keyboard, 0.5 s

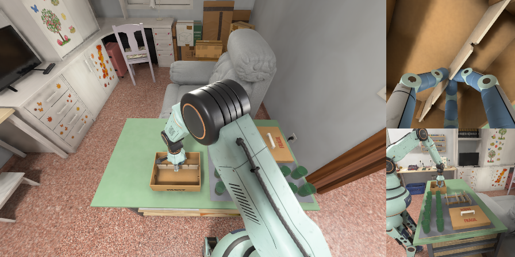R -83 725 342, 1 100 -5, 0 5 100, 6, tips 0 -12 147, 8 7 146, -9 7 146. Base. Camera 1567, 0 77 64, 100 0 0

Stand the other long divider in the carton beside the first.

> r3 z12 thumb 0 -3 0 index 5 1 1 middle -4 1 1
